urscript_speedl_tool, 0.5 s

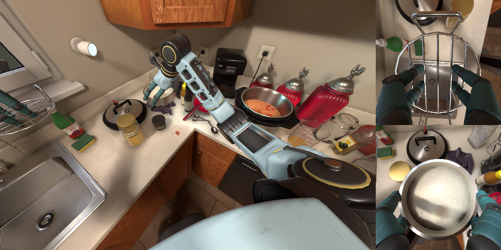R -112 325 460, -36 88 30, 64 -1 77, 112, tips 19 -73 125, 19 74 126, -19 67 129, -19 -65 130. L -498 266 266, 7 99 12, 86 0 -51, 50, tips 18 32 131, 19 -34 131, -19 -32 131, -19 31 131. Base. Head -25 49. Camera 617, 0 76 65, 100 -1 0

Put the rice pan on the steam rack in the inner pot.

speedl(in_tool([-0.001, 0.004, -0.002, 0.00, 0.00, 0.00]), a=5) # right
rq_move(0) # right
set_thumb([0.000, 0.000, 0.000]) # right
set_index([0.000, 0.000, 0.000]) # right
set_middle([0.000, 0.000, 0.000]) # right
set_ring([0.000, 0.000, 0.000]) # right
speedl(in_tool([0.004, 0.003, 0.000, 0.00, 0.00, 0.00]), a=5) # left
rq_move(175) # left
set_thumb([0.000, 0.000, 0.000]) # left
set_index([0.000, 0.000, 0.000]) # left
set_middle([0.000, 0.000, 0.000]) # left
set_ring([0.000, 0.000, 0.000]) # left
set_base([-0.023, -0.061, -0.440])
set_head([0.00, 0.00])
